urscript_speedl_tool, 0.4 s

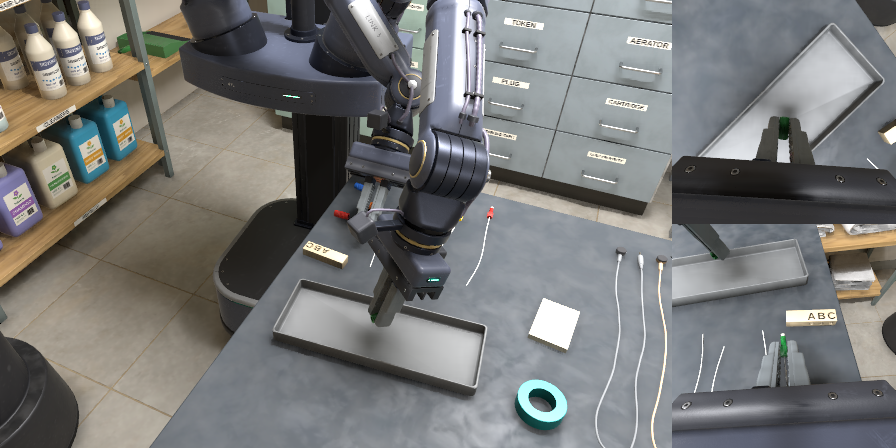R 48 579 685, -31 66 -68, -91 0 42, 8. L 61 563 485, -29 95 -12, -37 1 93, 11. Camera 1399, 0 65 76, 100 0 0

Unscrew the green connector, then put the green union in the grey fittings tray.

speedl(in_tool([-0.014, 0.000, 0.017, -0.02, 0.00, 0.01]), a=5) # right
rq_move(255) # right
speedl(in_tool([-0.010, 0.003, 0.031, 0.00, 0.00, 0.00]), a=5) # left
rq_move(255) # left
